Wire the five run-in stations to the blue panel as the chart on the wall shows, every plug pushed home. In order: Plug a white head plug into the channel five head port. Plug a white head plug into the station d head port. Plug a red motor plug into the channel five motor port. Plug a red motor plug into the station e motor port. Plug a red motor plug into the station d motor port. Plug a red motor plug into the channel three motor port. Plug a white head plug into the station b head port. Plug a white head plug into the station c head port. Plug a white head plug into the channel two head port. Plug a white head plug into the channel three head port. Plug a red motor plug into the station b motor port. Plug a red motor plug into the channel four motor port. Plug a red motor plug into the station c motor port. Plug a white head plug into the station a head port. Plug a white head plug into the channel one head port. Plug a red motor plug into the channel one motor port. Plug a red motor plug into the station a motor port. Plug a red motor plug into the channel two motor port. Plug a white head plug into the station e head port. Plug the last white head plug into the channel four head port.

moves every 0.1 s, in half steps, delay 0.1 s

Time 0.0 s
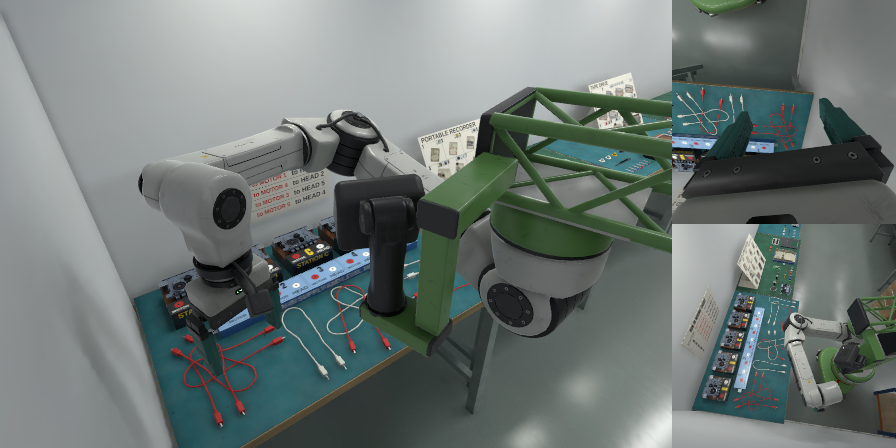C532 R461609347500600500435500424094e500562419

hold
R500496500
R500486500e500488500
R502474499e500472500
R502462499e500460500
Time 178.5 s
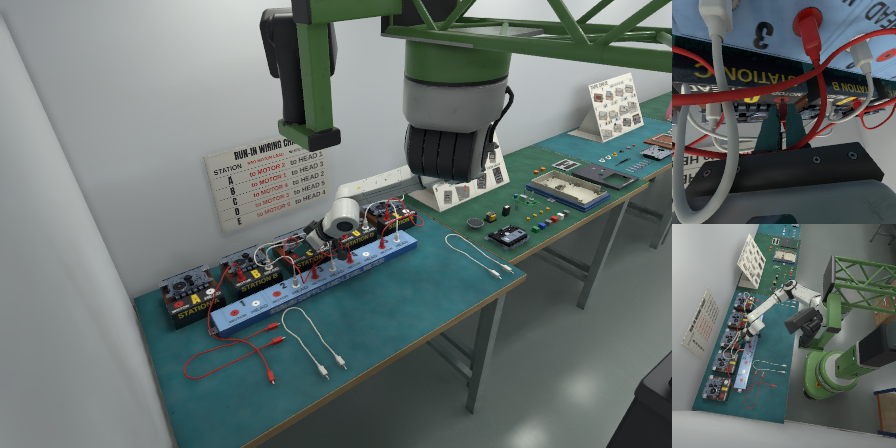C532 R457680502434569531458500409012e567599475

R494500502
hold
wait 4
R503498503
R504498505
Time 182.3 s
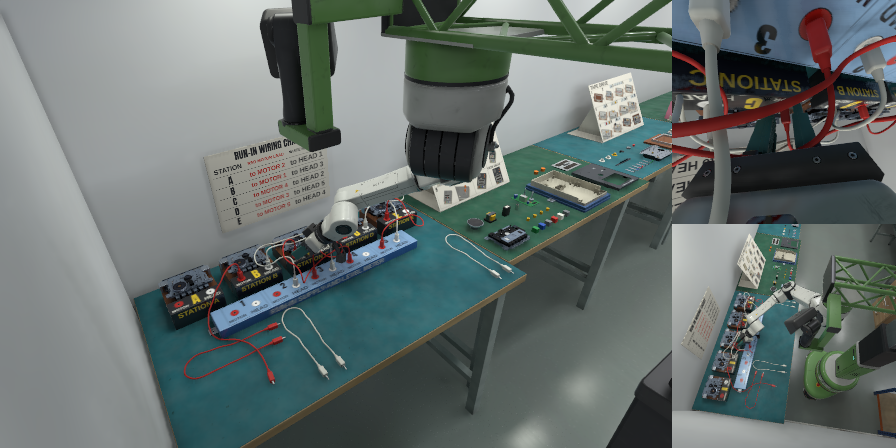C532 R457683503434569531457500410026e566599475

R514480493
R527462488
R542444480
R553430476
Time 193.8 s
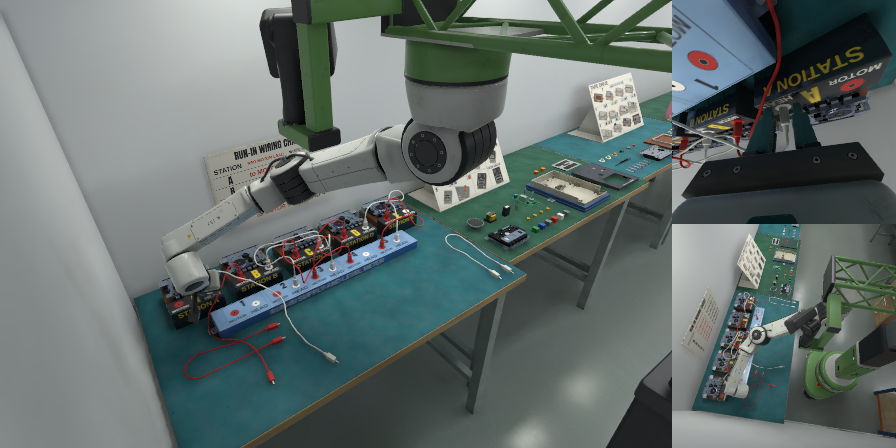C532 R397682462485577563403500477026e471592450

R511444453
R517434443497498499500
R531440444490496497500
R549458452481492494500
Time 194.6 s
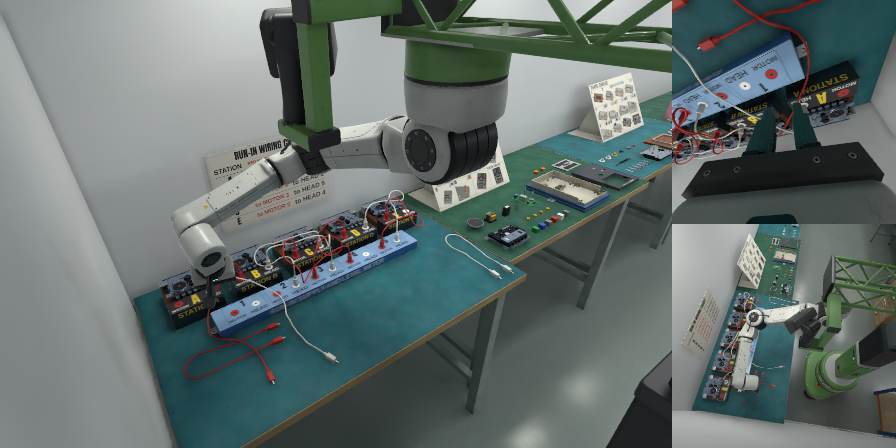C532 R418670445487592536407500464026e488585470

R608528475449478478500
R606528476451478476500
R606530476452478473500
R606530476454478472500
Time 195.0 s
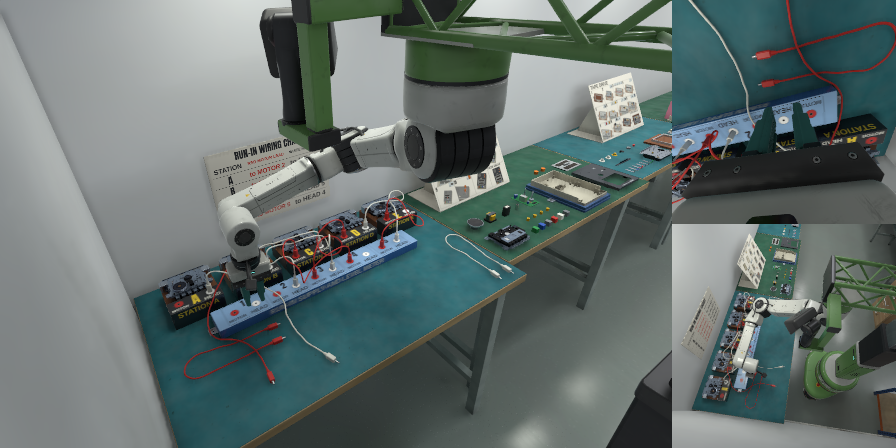C532 R441676440501600500414501449026e508590478

R608530475453478470500e570540504
R607530478454476468500e558542496
R606530476455476465500e543540490
R606530476459478464500e529538487
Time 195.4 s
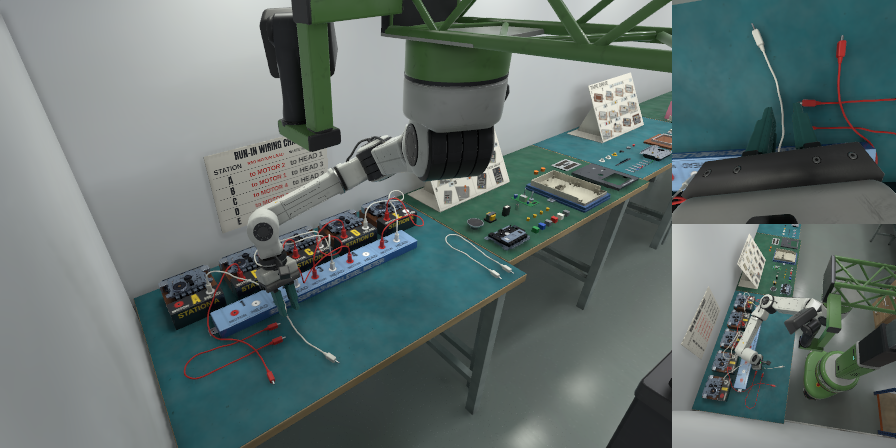C532 R464682434525592470424500435026e521598478

R604528477463478463500e520536484
R601526478465478464500
R585522482471482468500
R562516488478488476500
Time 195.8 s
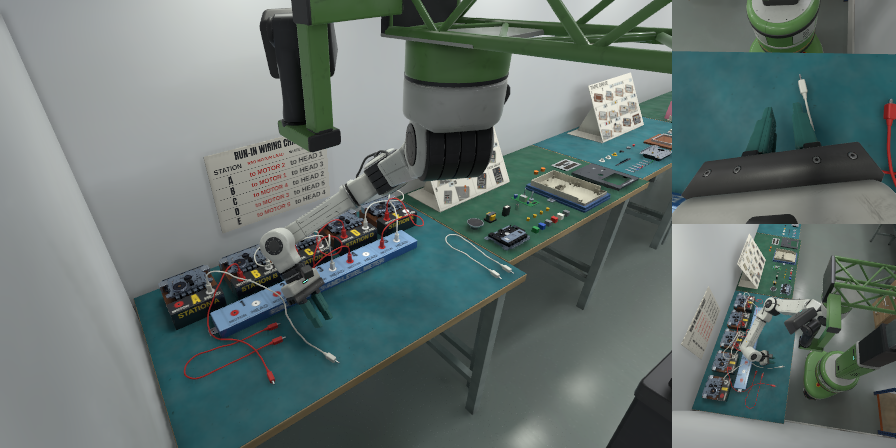C532 R484687430552573455435500424026e524605475

R538510493488492485500
R518504496495496493500
hold
R500500500
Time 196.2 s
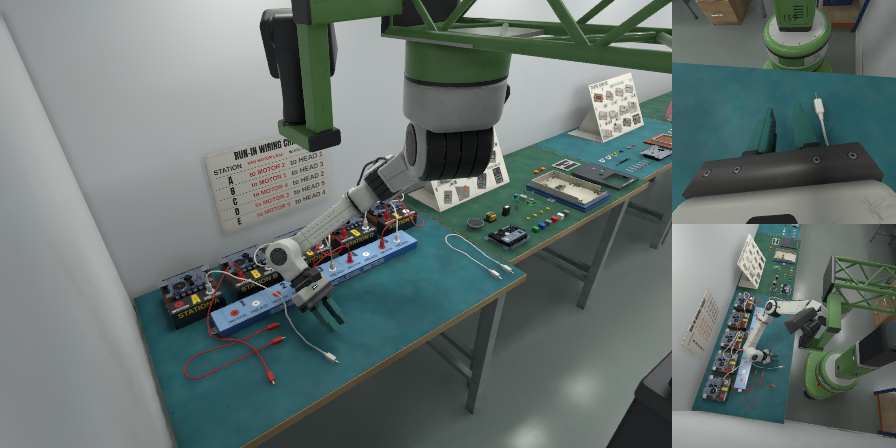C532 R489689429559566453438500422026e524607473

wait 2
R499500496
R497502491499500498500
R493508475
R487512460497500497500
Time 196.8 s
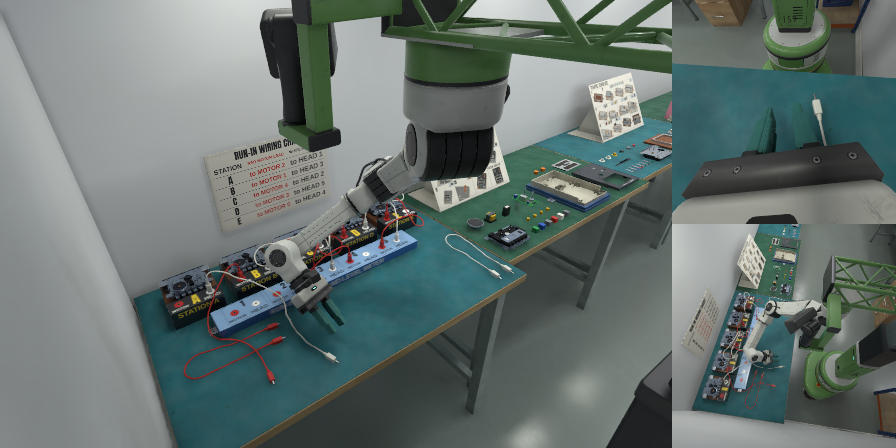C532 R489690426559565453438500422026e522608472

R483516449497502497500
R481522447497502497500
R485526459499502496500
R492526471
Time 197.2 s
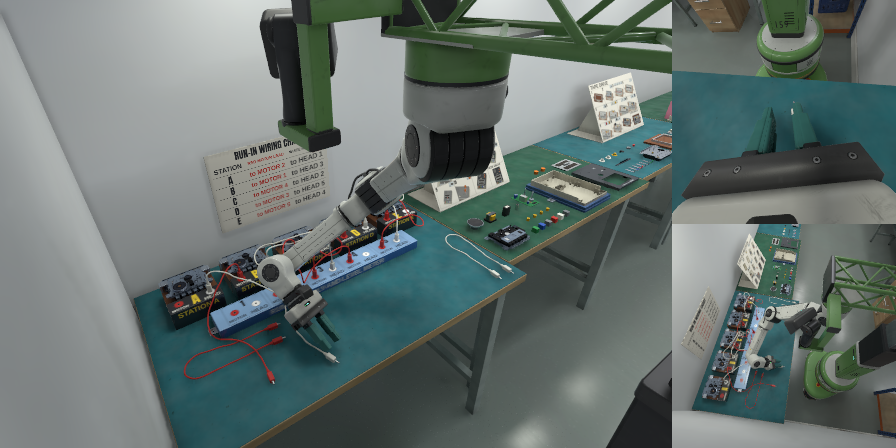C532 R485694416561563451437500422026e516614466

R497524486
R499520496498500501500
R500514500
R500506500
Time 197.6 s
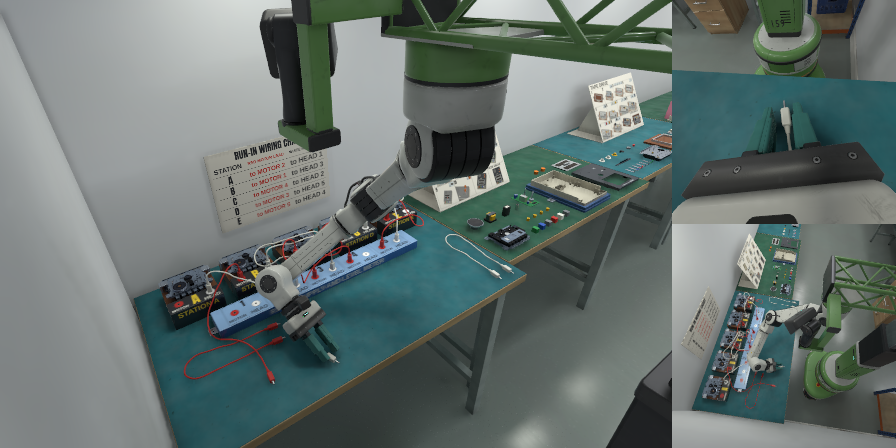C532 R485699415561562450437500423026e515616464

R500502500
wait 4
R500500500500500500474
hold
hold
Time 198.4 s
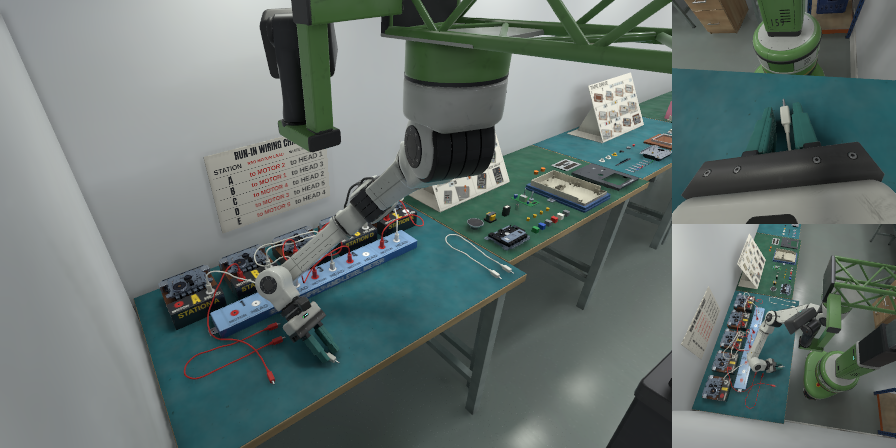C532 R484699415560562450437500423025e514616464

hold
hold
hold
R502496499
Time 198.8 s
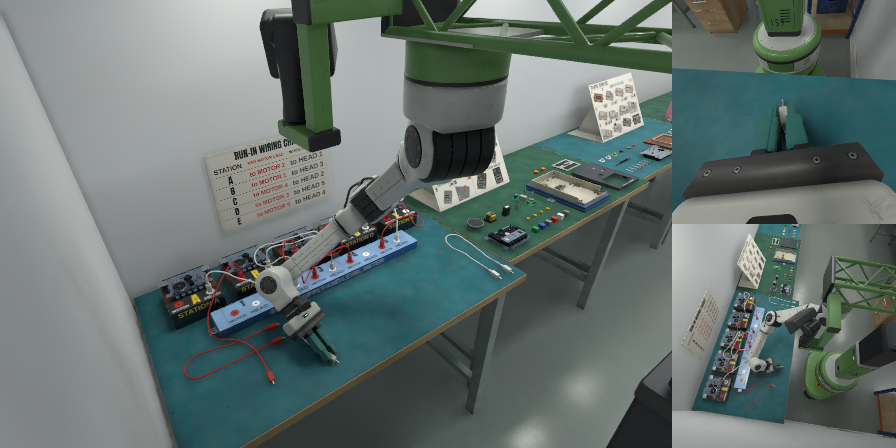C532 R484699415560562450437500423012e514616464

R502494499
R498482501503500501500
R496464501503502503500
R490446508508506510500
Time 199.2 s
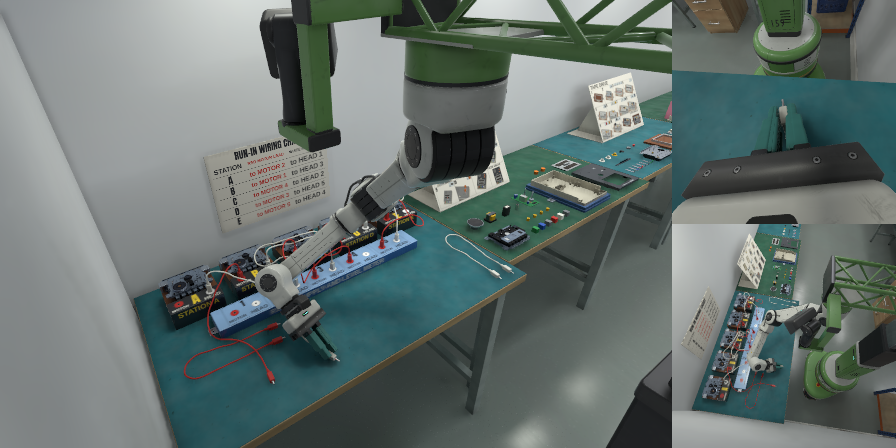C532 R484695415560564451436500423012e516614466

R482434515516510520500
R472426521525514527500e546448549
R467422525531518531500
R460428530533522533500
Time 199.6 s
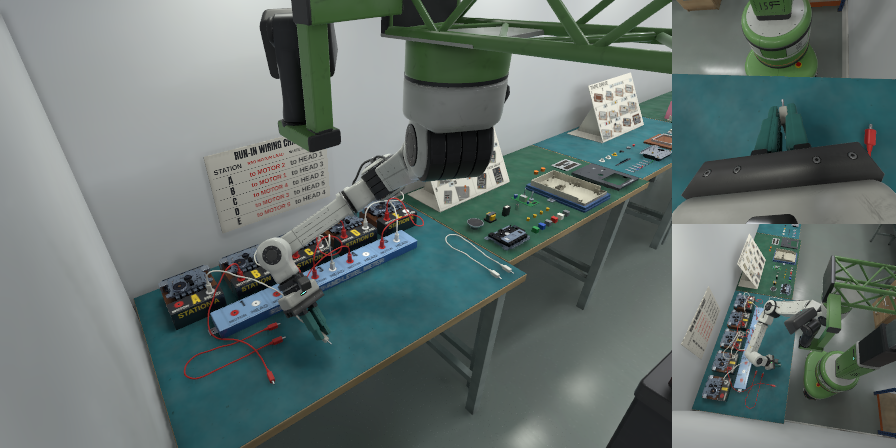C532 R479680419541581459429500430012e524603476

R453442534535522532500
R443460542537520531500
R434478548539520530500
R429492552541520530500e477472508
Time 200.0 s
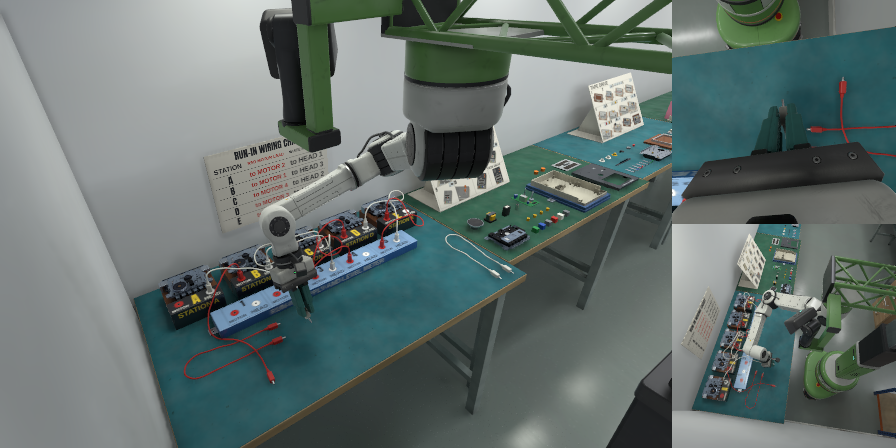C532 R467671428516596479419500442012e525592482

R426498555543520529500e468480501
R424500555544520527500e456484497
R424500555545520524500e446486492
R426500555547522523500e438490487
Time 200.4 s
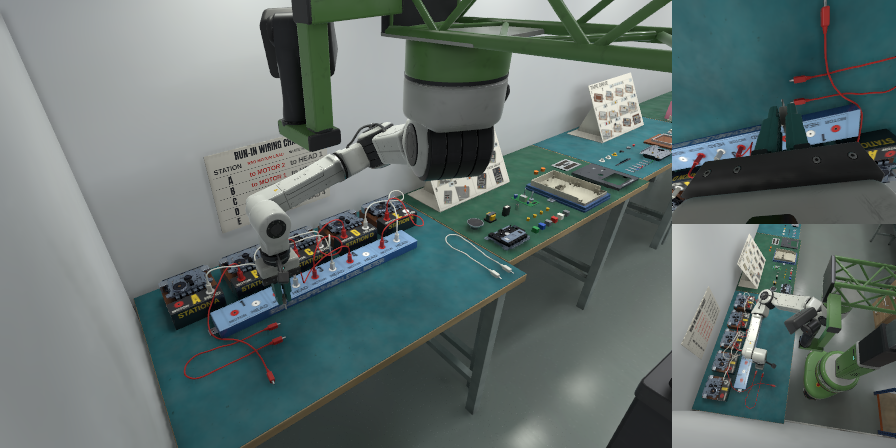C532 R451671439496599510411500455012e517588482

R426502555548522521500e431496481
R429512552547520519500
R437526549547520517500
R451540541543518514500
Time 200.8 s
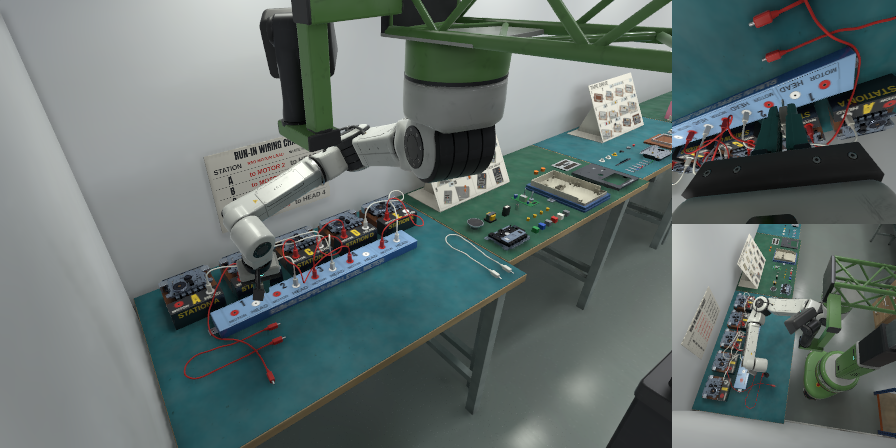C532 R436673451486589543405500470012e502589476

R463550533535514508500
R477550523524508506500
R489542517511504502500
R498528511504502500500
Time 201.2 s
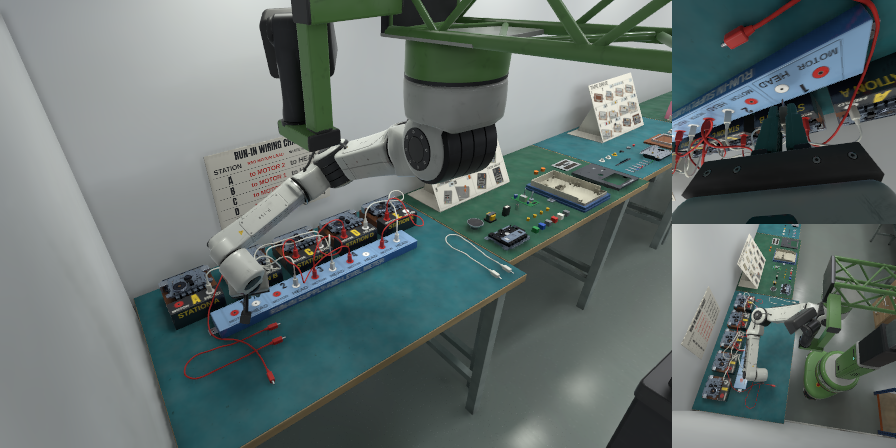C532 R430683456485579560403500477012e493595468

R500516506
Re495498498
hold
hold
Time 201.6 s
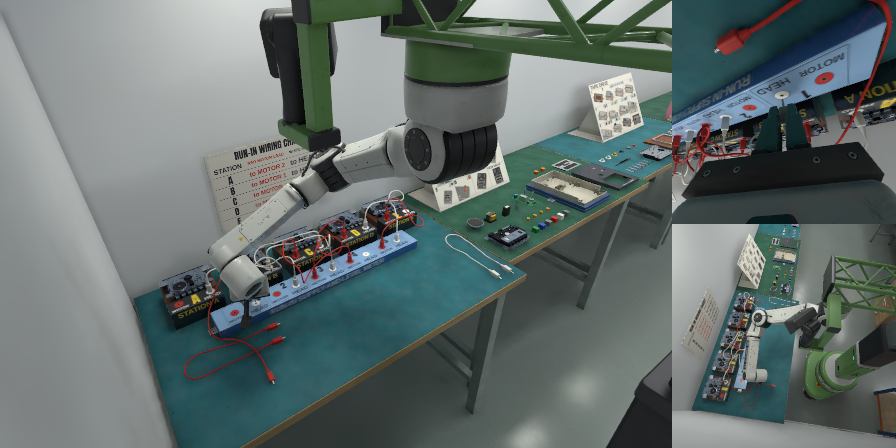C532 R430685457486578560403500477012e492595468

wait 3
R501506502
R501512502
R501516502
R500516500
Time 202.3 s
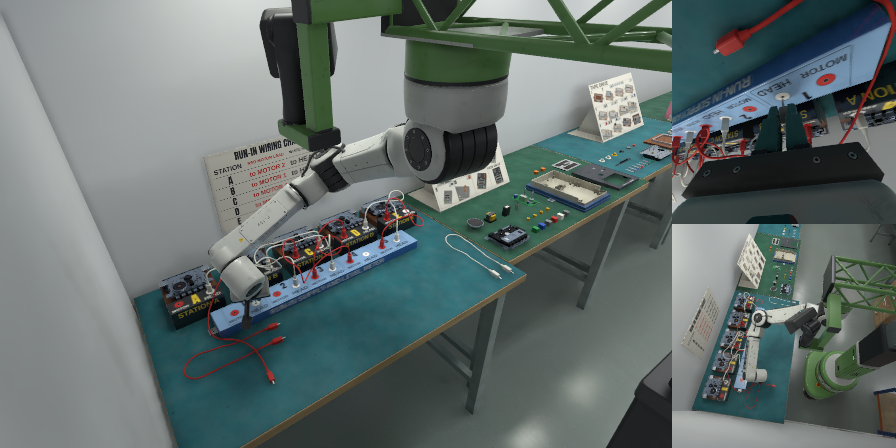C532 R430687457486578560403500477012e492596467

R500518500
R500520500
R501522502497500499500
R501522504495498498500
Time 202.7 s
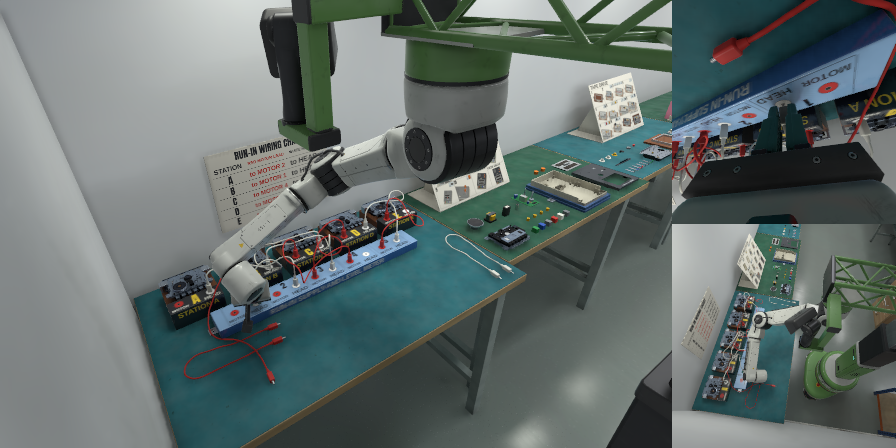C532 R430690458486578561403500477012e492598466

R501520504
R501514502
R500508500498500501500
R502504499500500500500
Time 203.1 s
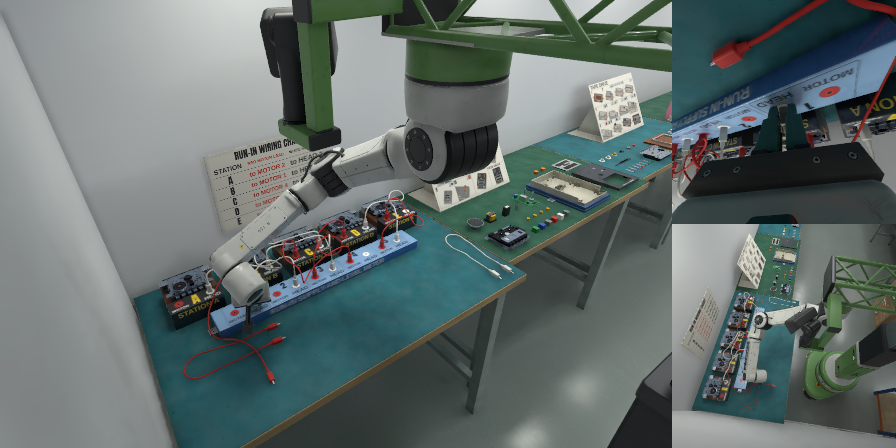C532 R430691458486578560403500477012e492598466

R502504499500500500500
hold
hold
R500504500498500501514
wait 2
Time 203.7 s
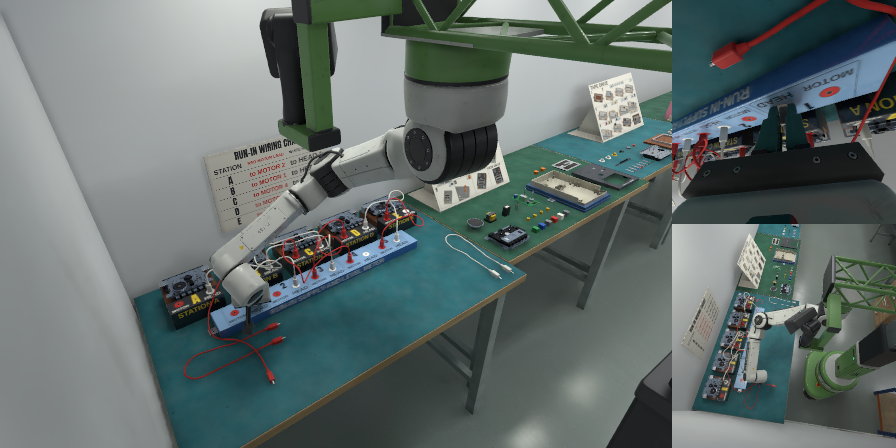C532 R430691458485578561403500477012e492598466

hold
hold
R502498499
R501496497
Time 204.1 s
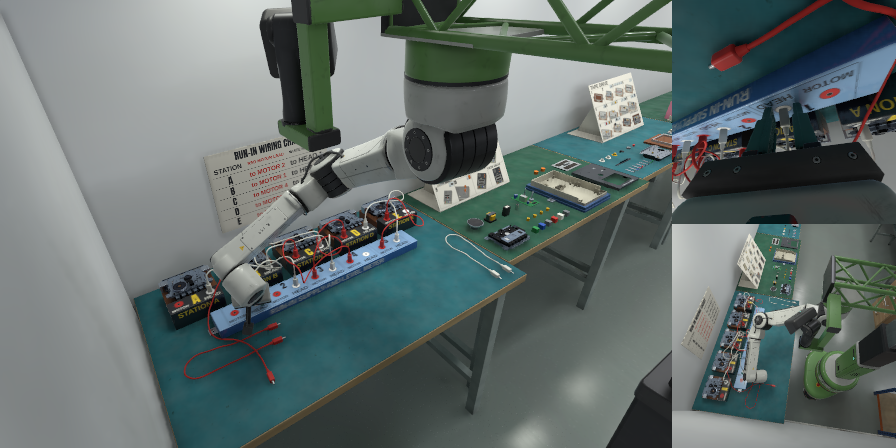C532 R430691457485578560403500477026e492598466

R502492495
R503480486
R507464472
R510448458
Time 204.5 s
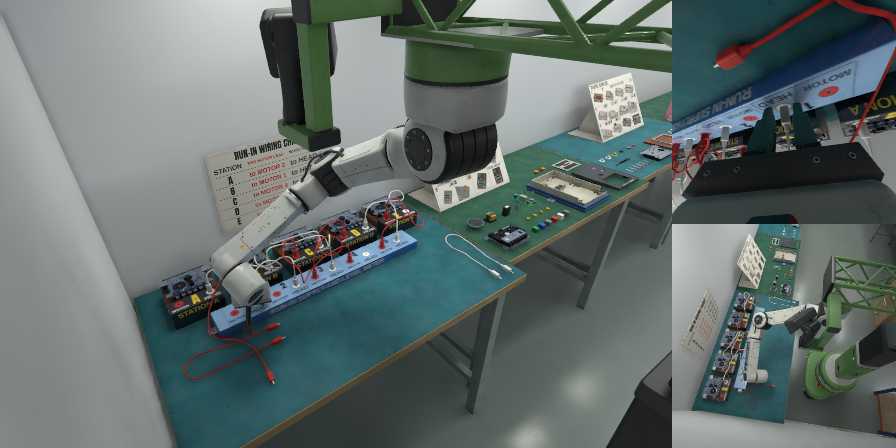C532 R430688455485578560403499477026e491596466

R514436446499500498500e478466504
R517438443492498496500e477456506
R520454444485496495500
R526478450474496493500
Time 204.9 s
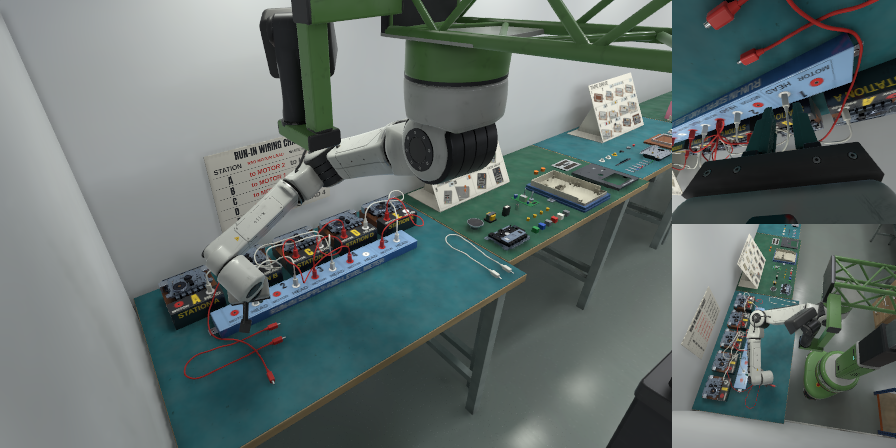C532 R434676444485581557403500476026e488589468

R530500455460494489500
R534516460452492486500
R534522460447490483500
R534524458447490483500
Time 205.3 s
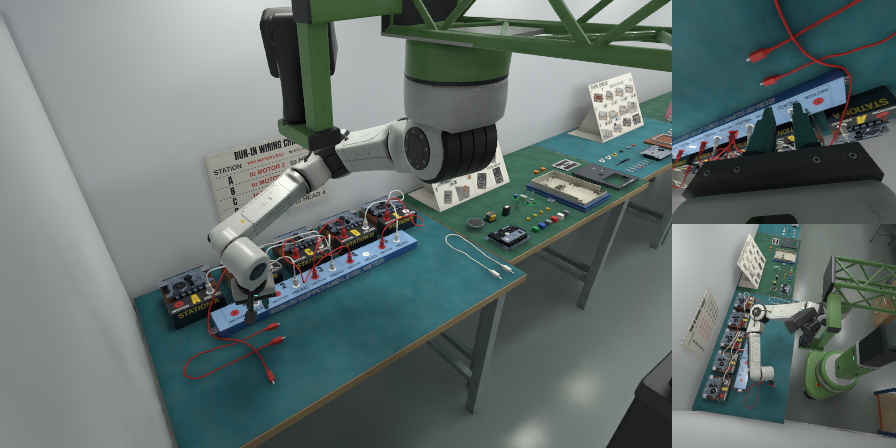C532 R440677434491595531404501471026e499590474

R536524459446490481500e562534513
R536524459446490481500e559542504
R534524460446490481500e550544497
R534526460447490479500e538546488
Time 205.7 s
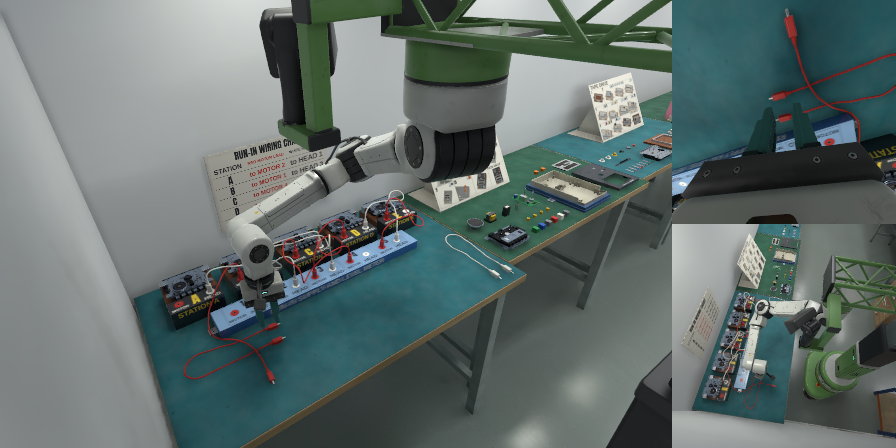C532 R448681426504600492407500463026e511597475

R534526460449490478500e529552481
R534522460451490477500
R532520460454490479500
R529518468461492482500
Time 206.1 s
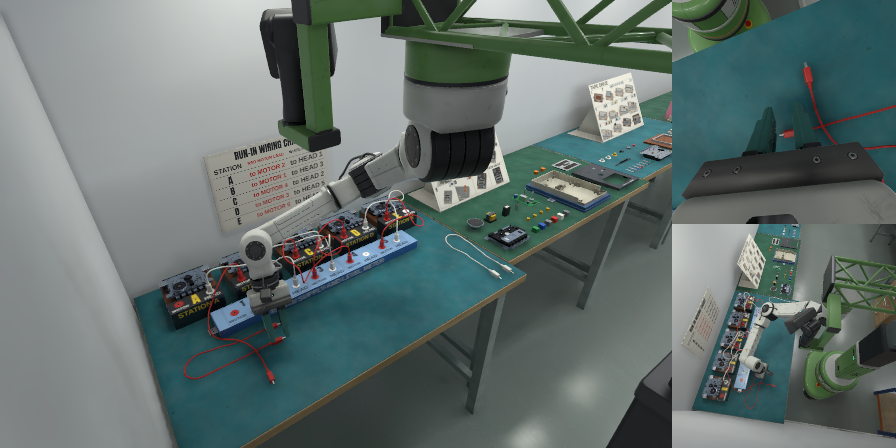C532 R455686417521588458410500456026e515608470

R521514477472494487500
R512508487484496491500
hold
R501500497497500499500
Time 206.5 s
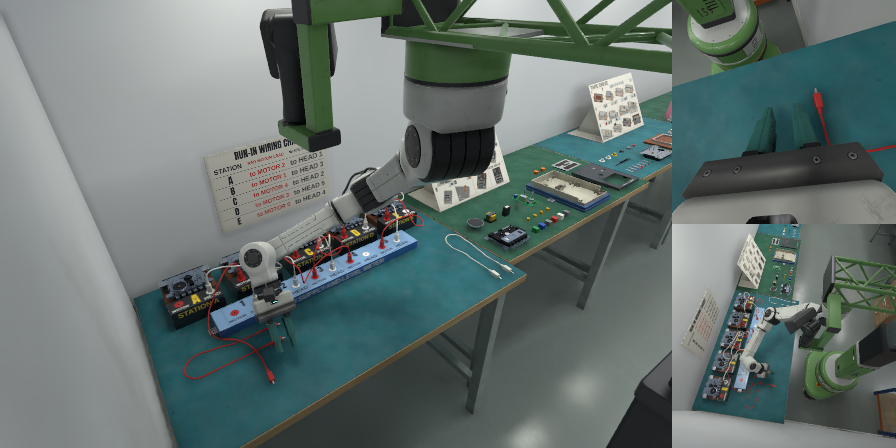C532 R459689413530577444412500453026e514612467

hold
hold
hold
R497502499502500499500
R493502494
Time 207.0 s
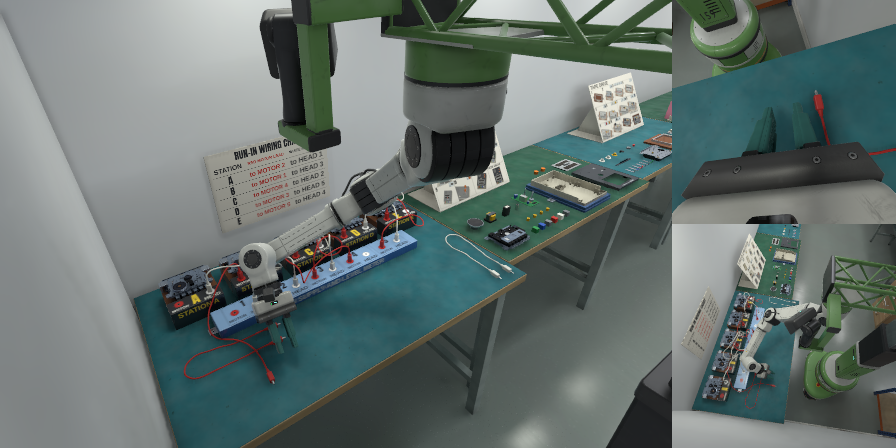C532 R459689412530577443412500453026e514613467

R482506481503502501500
R471512468506502504500
R464516460508502504500
R461520459508502504500
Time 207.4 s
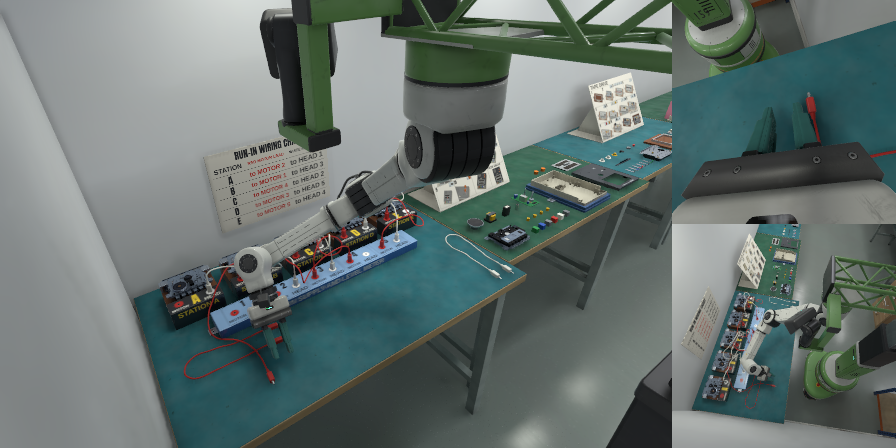C532 R454691408529579445412500453026e508614463

R470524466
R482526479503500503500
R490524491
R497520497
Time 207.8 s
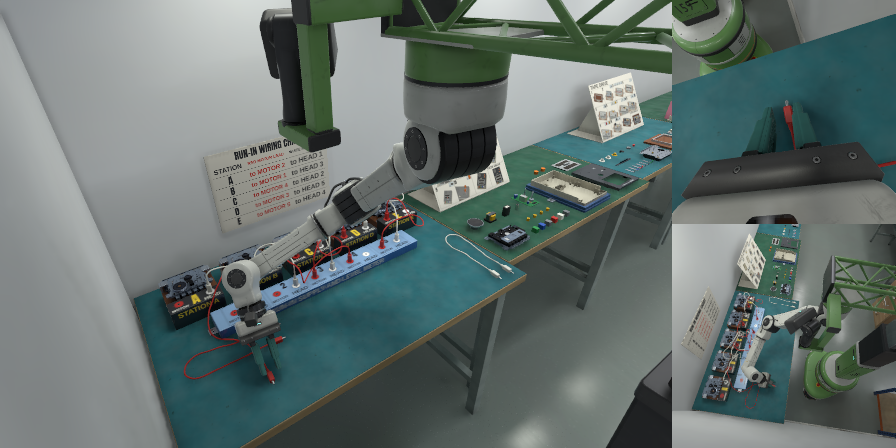C532 R449696402527581448411500454026e503616459

R500514500
hold
R500502500
hold
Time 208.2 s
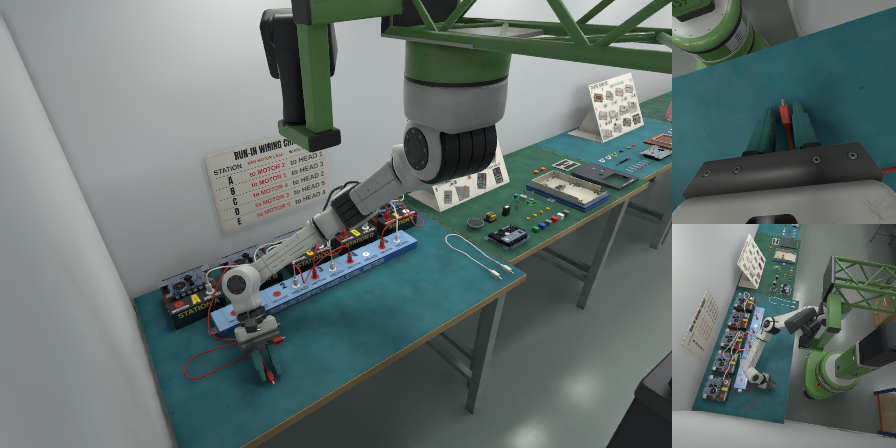C532 R448699401527581448411500454026e503616458

hold
hold
hold
R500500500500500500474
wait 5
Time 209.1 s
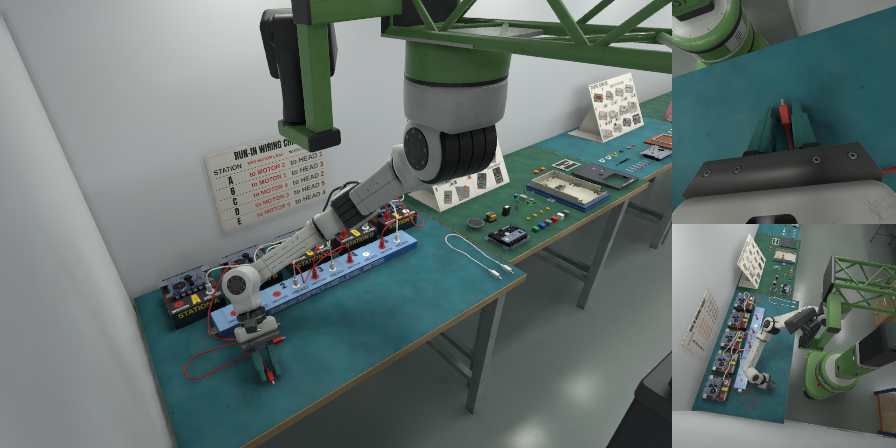C532 R448699401527581448411500454016e503616458

hold
hold
R500496500
R500492500
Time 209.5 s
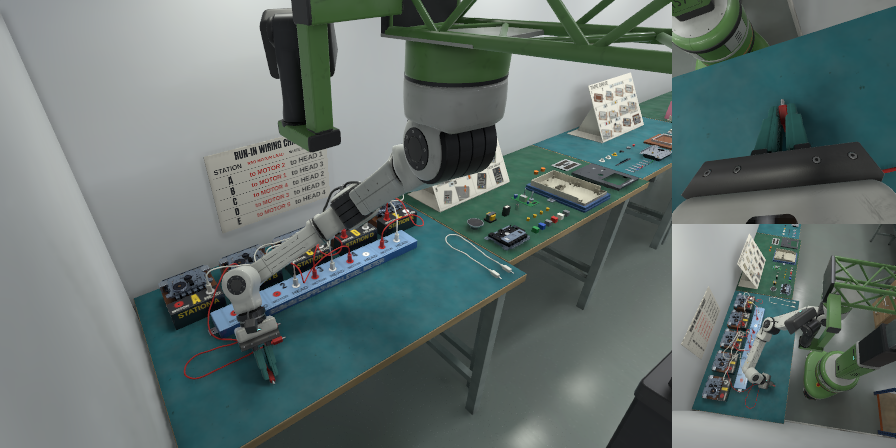C532 R448699401527581448411500454012e503616458

R499478503503500501500
R498458505506500504500
R492432514515500507500
R485410523528498513500e494436547
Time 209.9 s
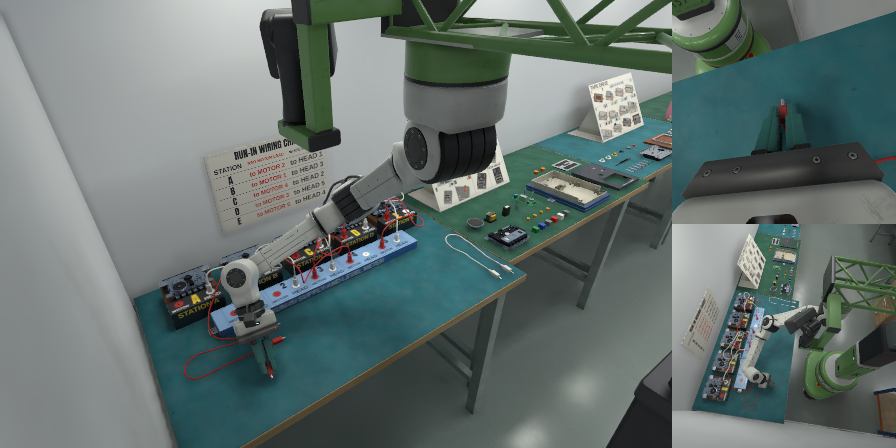C532 R448690403524585453411500454012e503611463

R478394532537496520500
R473386538543496525500
R471388543548496525500
R469396548549496524500
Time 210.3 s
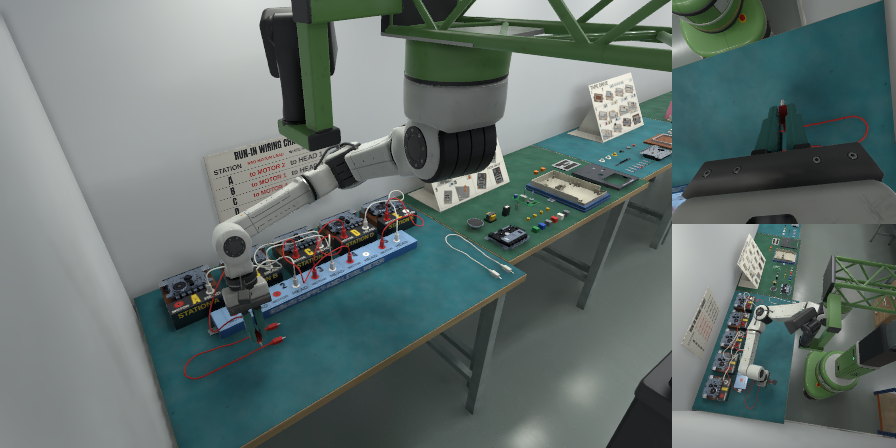C532 R442667411509598482412499452012e498590473

R460418559548496527500e462408514
R447448577548496527500e470428507
R439474590548496527500e472442500
R434490599548496527500e475458494
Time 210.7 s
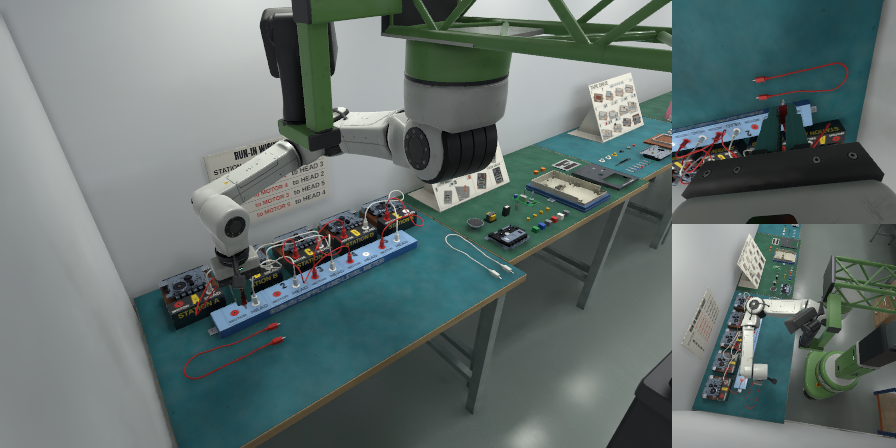C532 R432655427490598518414500449012e491573475

R436508594549496529500
R445530582547496530500
R459558562547496530500
R478590538547496530500
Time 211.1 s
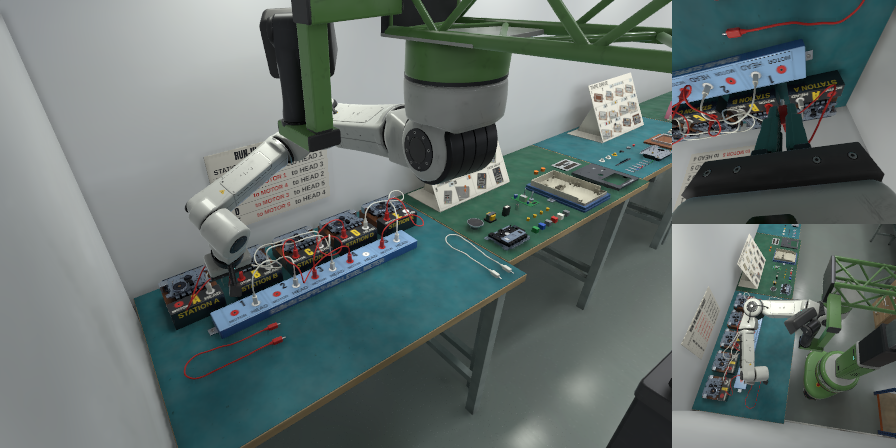C532 R420661444470582549415500447012e484572471

R488604519545496528500
R493604511536496523500e474592441
R497586510524498514500
R499564509514498508500
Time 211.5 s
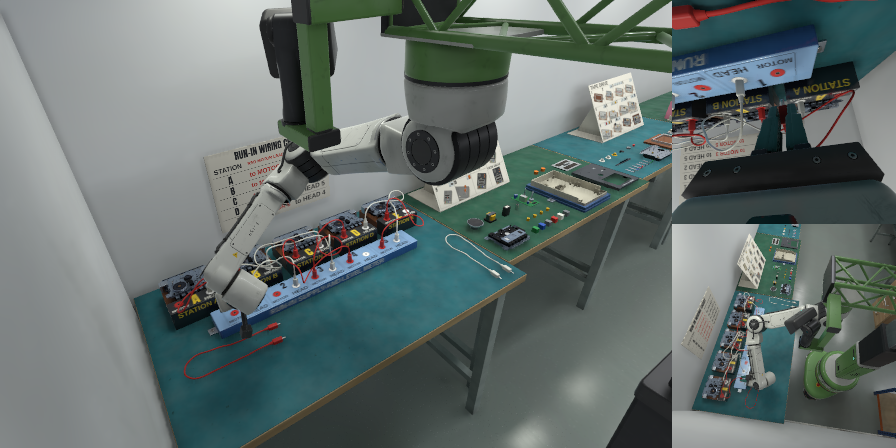C532 R417681448456560567416500445012e478589460

R498540507
R500522504e494508489
hold
R500502500
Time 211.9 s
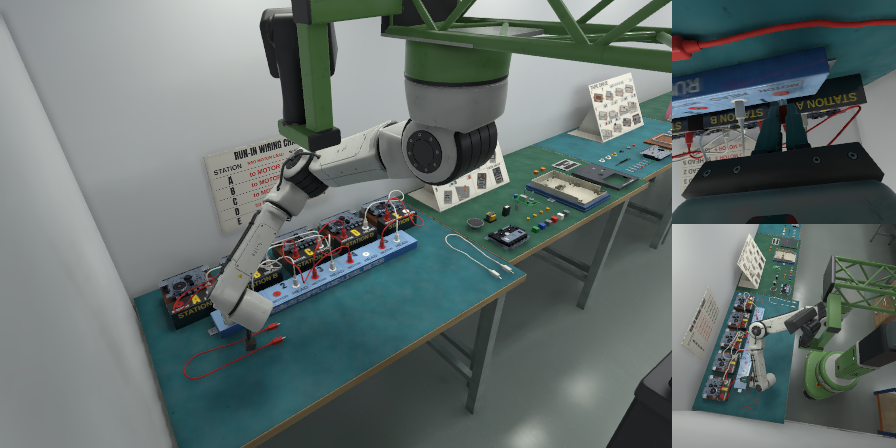C532 R417686449455558568417500444012e477592457

hold
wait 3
R500504500
R501510502
R499516503
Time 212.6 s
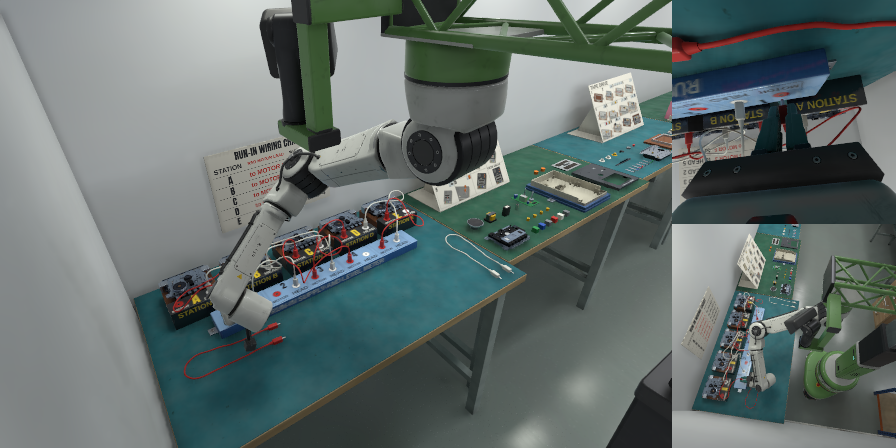C532 R417687449455558568417500445012e477593456

R499518503e494508489
R499522503497500499500e494506489
R499524503495500498500e500508494
R499522503
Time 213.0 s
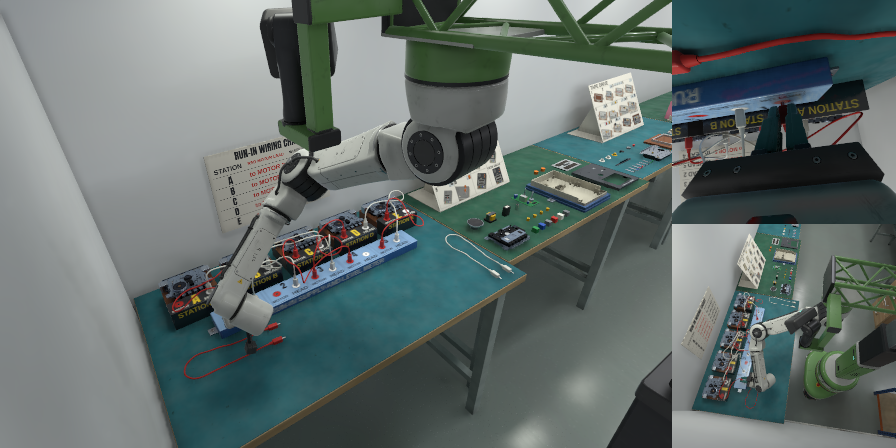C532 R417690449455558568417500445012e476594455

R499512503497500499500
R500508500499500498500
R502502499500500500500
hold
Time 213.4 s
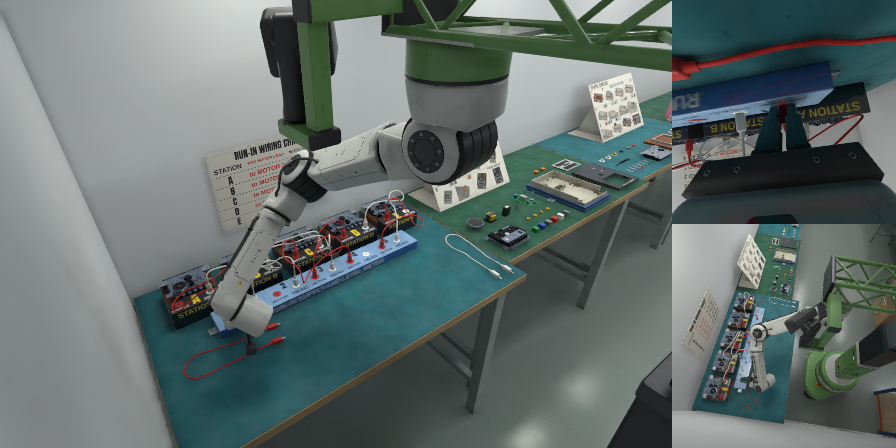C532 R417691449455558568416500445012e476594454

hold
R500502500500500500514
hold
hold
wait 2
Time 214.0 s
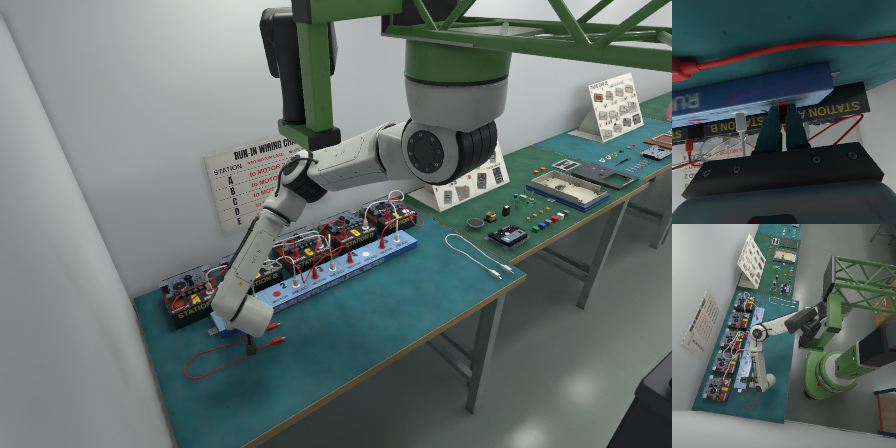C532 R417691449455558568417500445017e476594454

R503500501
hold
R503496497
R505488492
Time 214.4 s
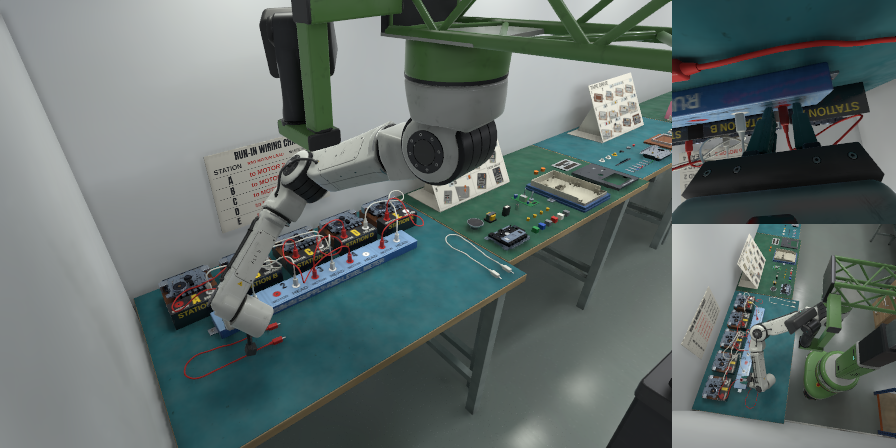C532 R417691449455558568417500445026e476594454

R514470480
R522452468
R528436455
R532426448e477454502
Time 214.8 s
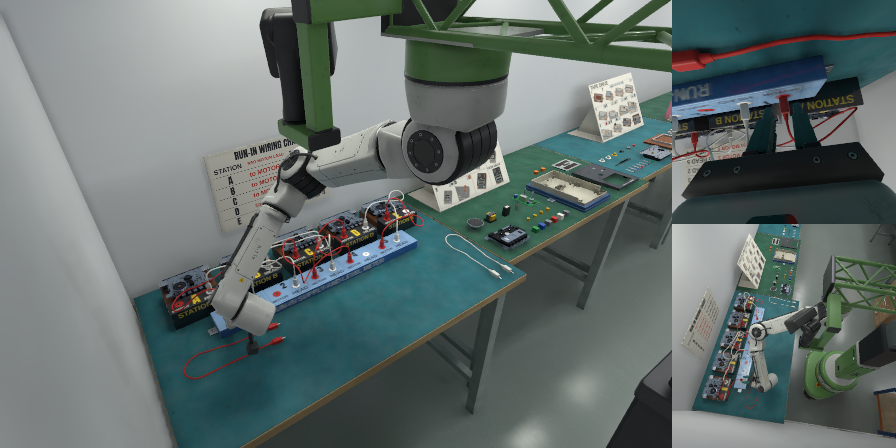C532 R420683444455558568417500445026e475589456

R536422446e468444493
R537424450499502498500e464438488
R536434459491508493500e472438493
R536446472483514489500
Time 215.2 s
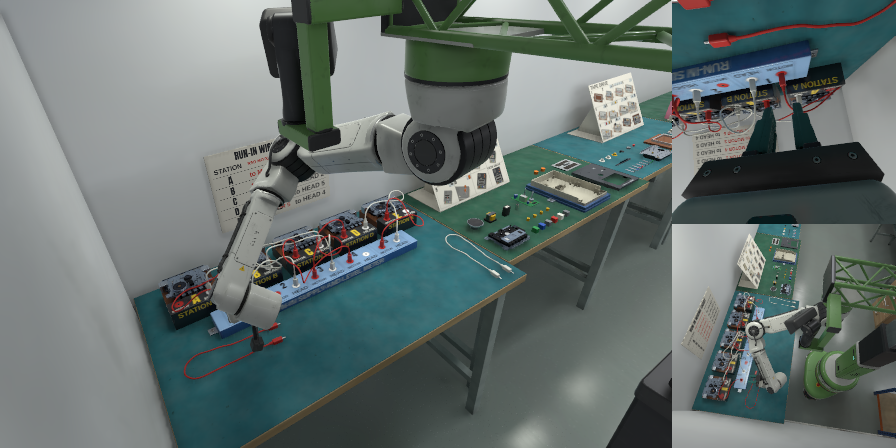C532 R428667433456560567416500445026e469577455

R538464488470522483500
R539480503460528478500
R538486511454530479500
R538488511450532480500
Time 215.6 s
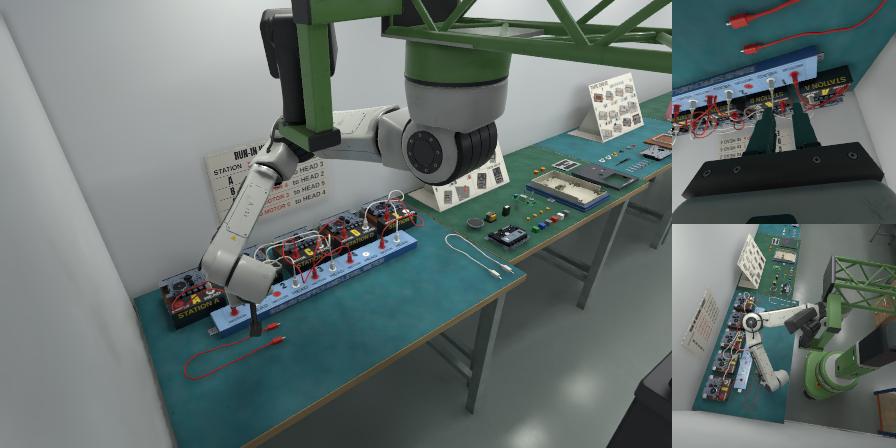C532 R436660431475579557408500460026e478571466

R539488513447534483500
R537490514448534487500e603512565
R536492512452540492500
R534492511458548496500
